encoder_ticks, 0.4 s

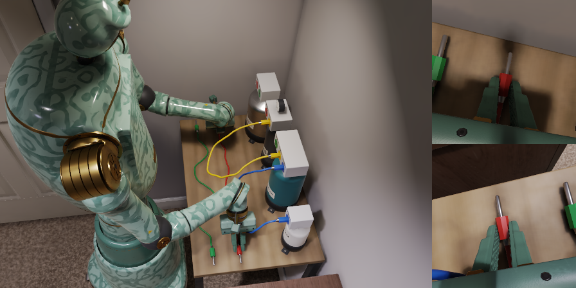R joints 17 4 -32 73 26 -120 -20, 387 -214 777, 1 -48 -88, -100 0 -1, 15. L joints 11 8 -15 79 18 -111 -40, 387 314 778, 0 47 -88, 100 0 0, 15. Torso joints 441. Base. Camera 231 -726 1998, 9 61 -79, 99 -13 1
2239,2092,1682,2880,2345,685,1825,15,2171,2135,1876,2946,2253,781,1598,15,441,0,0,2048

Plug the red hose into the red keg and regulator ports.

2197,2116,1680,2983,2354,632,1825,0,2148,2127,1899,3035,2287,712,1562,0,441,0,0,2048
